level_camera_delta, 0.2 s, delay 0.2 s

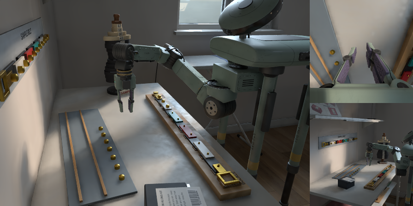R -120 429 1032, 1 100 0, 96 -1 28, 27. Base. Camera 514, 1 37 93, 100 -2 0

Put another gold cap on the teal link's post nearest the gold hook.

R415517444500500501500 B500500500
